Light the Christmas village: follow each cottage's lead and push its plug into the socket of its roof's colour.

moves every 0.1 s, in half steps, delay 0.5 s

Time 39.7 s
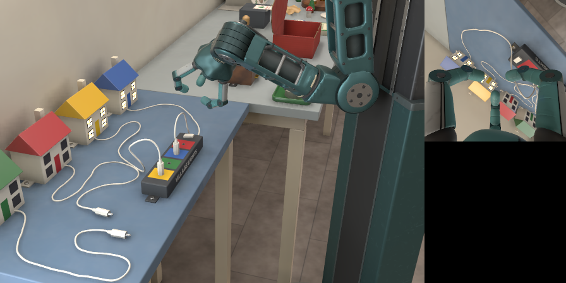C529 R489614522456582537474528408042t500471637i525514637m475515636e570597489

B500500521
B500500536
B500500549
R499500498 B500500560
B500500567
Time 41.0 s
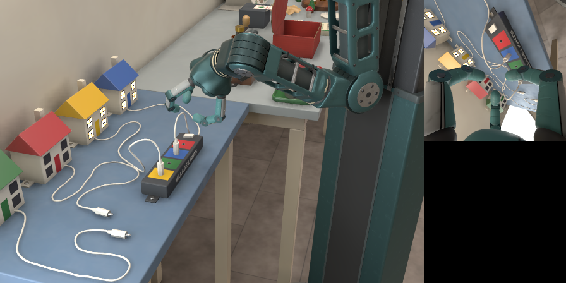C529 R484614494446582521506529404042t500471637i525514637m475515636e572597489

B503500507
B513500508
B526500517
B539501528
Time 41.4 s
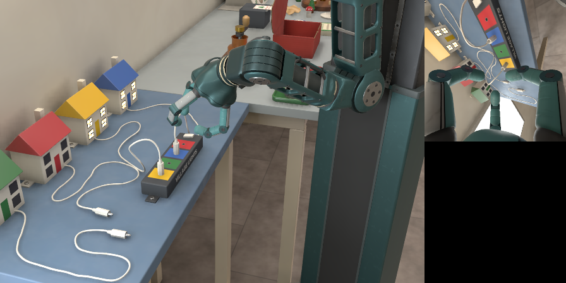C529 R485614480444582513521529407042t500471637i525514637m475515636e572597489

B550502536
B557502540
B561502542
B561502543
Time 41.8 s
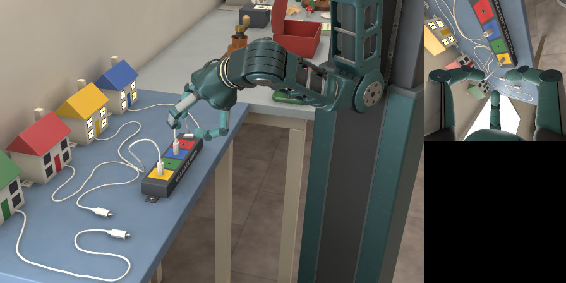C529 R484614476443581510524529407042t500471637i525514637m475515636e571597488

B559502542
B552502537
B543502531
B532501522
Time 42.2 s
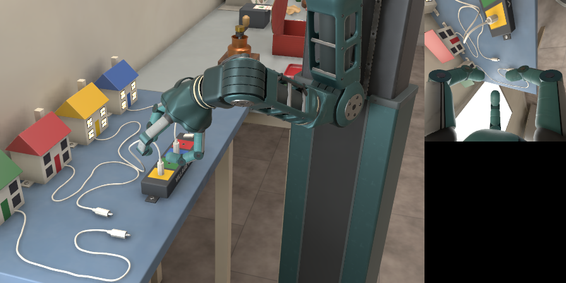C529 R470614449442582504534529410042t500471637i525514637m475515636e558597473

B519501511
hold
hold
hold
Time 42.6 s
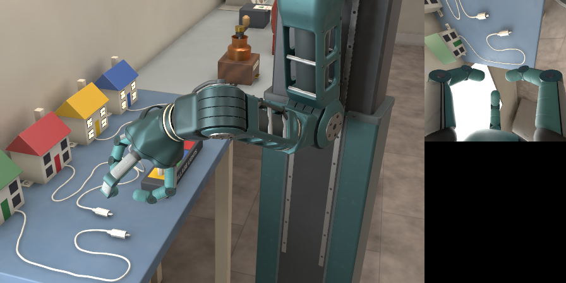C529 R460614418442582498545529415042t500471637i525514637m475515636e544597452

hold
hold
hold
R500492500e500492500
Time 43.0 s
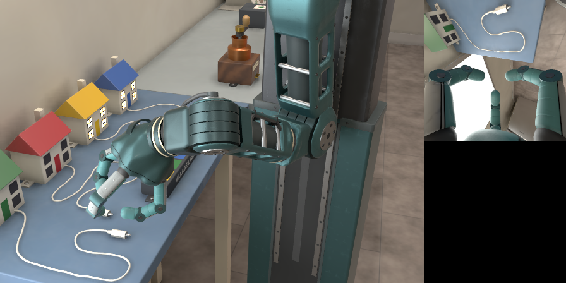C529 R458614410442582496547529417042t500471637i525514637m475515636e539597444

R501476502e500476500
R501462502e500462500
R500460500e500458500
R499466498e501462502
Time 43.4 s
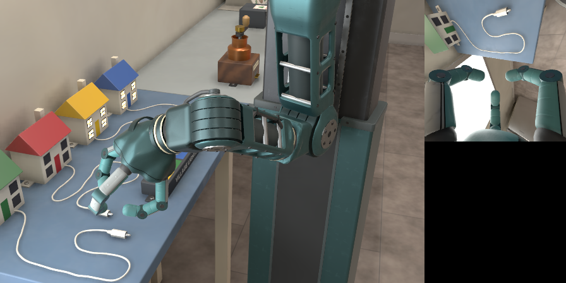C529 R458614410442582496547529417042t500471637i525514637m475515636e540597445

R499480498e501476502
hold
hold
hold
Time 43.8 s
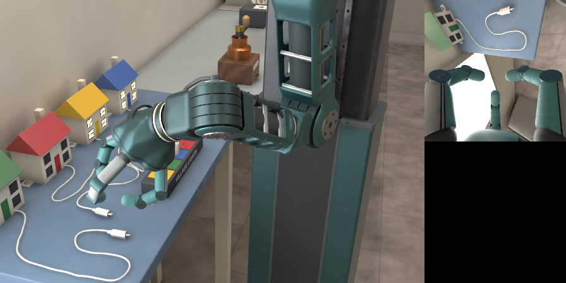C529 R458608411442582496547529417042t500471637i525514637m475515636e539593445

hold
R499500504
R489510523498502494500
R477522546498504488500
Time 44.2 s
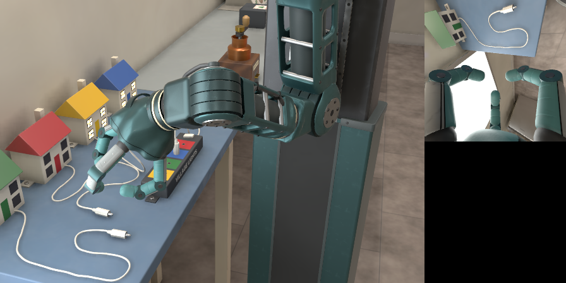C529 R458605410442582496547529417042t500471637i525514637m475515636e540587445

R470528561497510473500
R467530566494516458500
R464530563492518452500
R465528558494518451500
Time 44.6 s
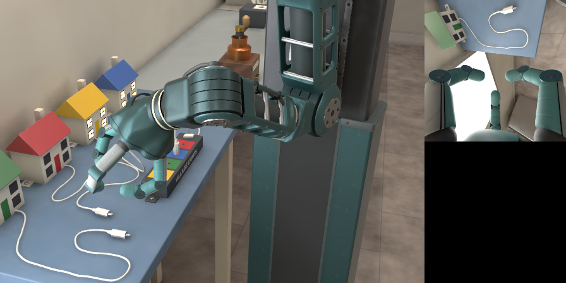C529 R458605411443582495547529417042t500471637i525514637m475515636e540587445

R467526558494518449500
R469524559494518449500
R471526558494520449500
R470530556494520451500
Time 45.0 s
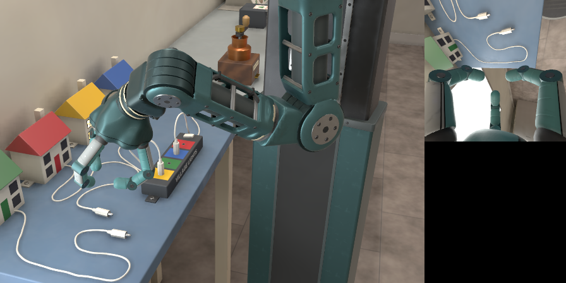C529 R452611424463593496545514412042t500471637i525514637m475515636e538589435

R470536554494518451500
R471544552494516451500
R477550544494516458500
R482552535495514466500
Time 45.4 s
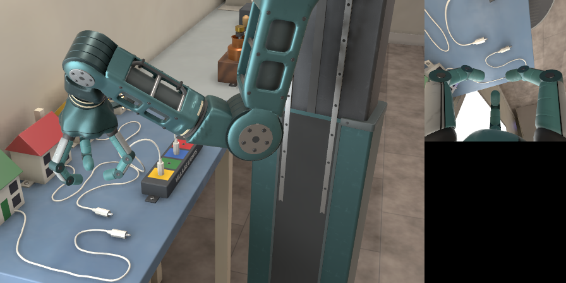C529 R446618437500600493534493406042t500471637i525514637m475515636e514589429

R491548524497508478500
R496540514
R500522506502500499500
R503508501
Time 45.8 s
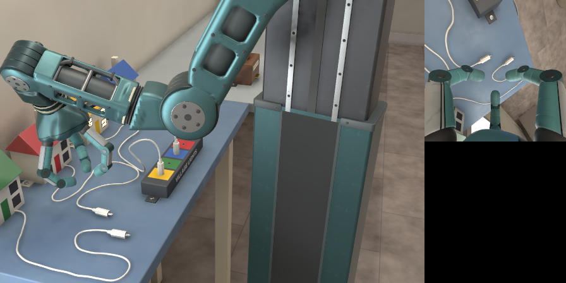C529 R440626448535593485516478404042t500471637i525514637m475515636e491581433

hold
R500500500500500500500
hold
R500500500
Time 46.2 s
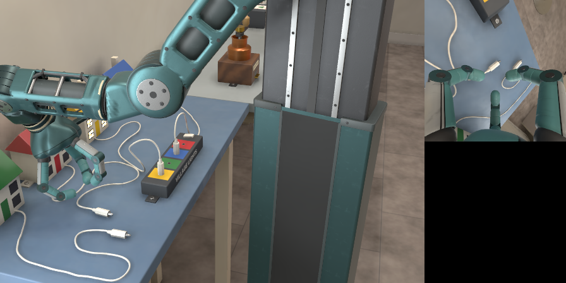C529 R439635453547586481508474404042t500471637i525514637m475515636e478574437

hold
hold
R509514495499500496500t500507500i496497500m504498500
R516528492497500492500
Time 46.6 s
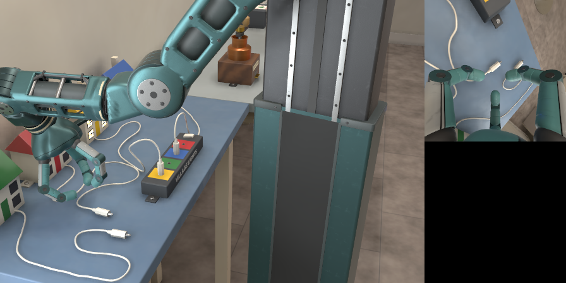C529 R439635453546587481508475403042t500471637i525514637m475515636e478574437

R517536494496500493500i496497500m504498500
R513536496496500493500t500503500i496497500m504498500
R508534497t500502500i496497500m504498500
R504530499t500502500i496497500m504498500
R502522499t500503500i495497500m504498500
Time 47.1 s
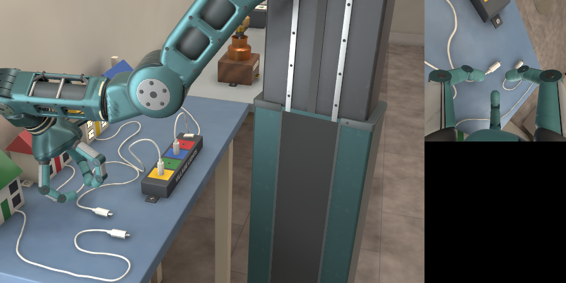C529 R440637452547586481507475404040t500472637i524514637m475514636e478574437

R500514500t500504500i495497500m504498500
R500508500t500504500i495497500m504498500
R500506500500500500500t500504500i495497500m504498500
Rt500504500i499500500m504498500
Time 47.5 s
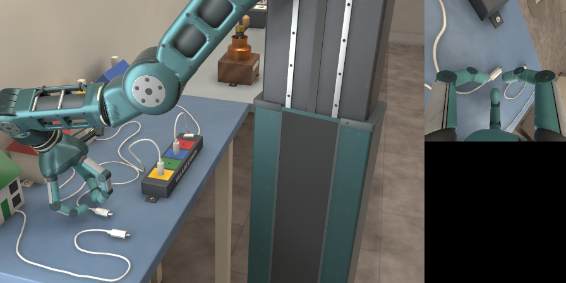C529 R443644451552583479506472404027t500478637i519511637m480511636e476573437

Rt500504500m504498500
Rt500505500m504498500
R502504499t500501499i497498499m502499499
R504496499t500502497i494497496m503499497
